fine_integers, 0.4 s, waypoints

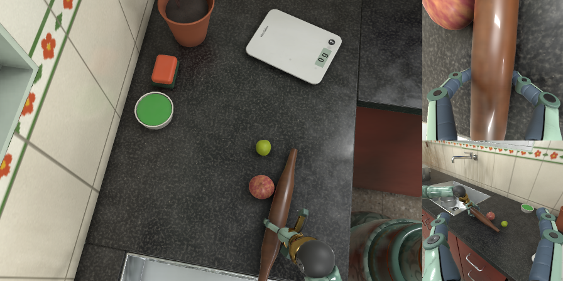R 331 -68 1179, 18 98 -7, 97 -16 17, 83, tips 0 -50 96, 0 49 97. L 327 339 877, 53 -5 -85, -72 -54 -42, 33, tips 0 22 96, 0 -23 96. Camera 296 502 1733, 31 -17 -93, -57 -82 -4
33079,-6824,117939,-13200,-13103,-14184,8320,0,-4950,9645,0,4899,9687,32658,33863,87691,-24691,13614,-7453,3348,0,2164,9565,0,-2274,9635

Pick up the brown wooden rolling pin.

33081,-6830,117939,-13188,-13104,-14197,8320,0,-4950,9645,0,4898,9687,35354,35319,87709,-25137,11890,-7187,1870,0,-1450,7210,0,2320,5532
